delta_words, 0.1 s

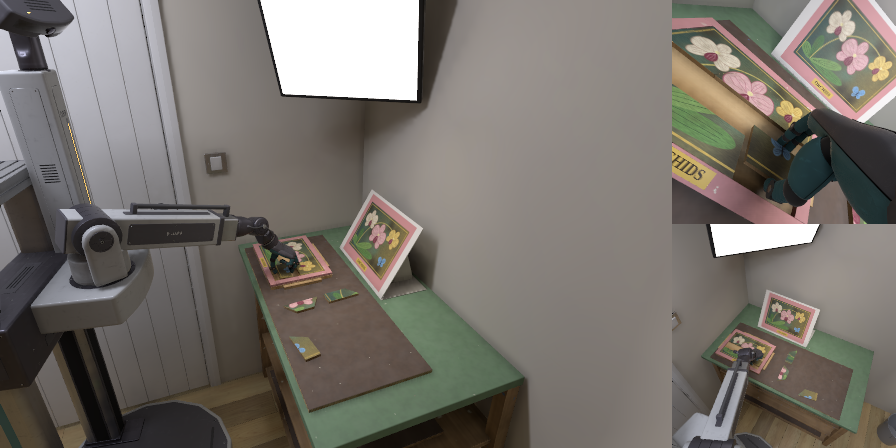R -202 822 1337, -8 100 -3, 93 9 35, 48, tips 15 13 122, 24 75 123, 6 76 123, -8 29 64, -18 31 56. Base. Camera 868, 0 42 91, 100 0 0

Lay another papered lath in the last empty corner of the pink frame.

R left 9 up 3 near 2 tipnear 1 tipleft 3 open 4t500497500i500503500m500503500r501500500l501500501 B500500500
